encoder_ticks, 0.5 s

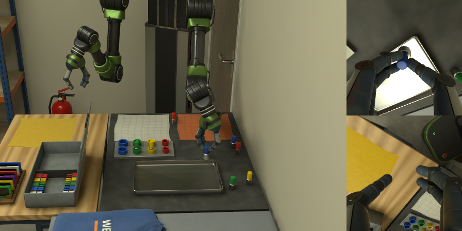R joints -3 6 140 -22 -109 -161, 441 -242 988, 0 0 -100, -86 51 0, 40, tips 0 -29 145, 12 28 146, -12 28 146. L joints 18 30 88 -30 -94 -133, 614 449 914, -2 -4 -100, 28 96 -5, 7, tips 0 12 144, 12 -11 146, -12 -13 147. Torso joints 577. Base. Camera 2124 862 1868, -83 -31 -46, -36 93 2
2017,2112,3646,1799,803,215,40,0,-29,145,12,28,146,-12,28,146,2254,2395,3044,1703,977,531,7,0,12,144,12,-11,146,-12,-13,147,577,0,0,2048

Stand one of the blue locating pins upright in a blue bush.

2018,2111,3647,1800,803,215,40,0,-29,146,12,28,146,-12,28,146,2098,2457,2944,1660,951,652,0,0,-1,139,12,0,142,-12,-1,142,577,0,0,2048
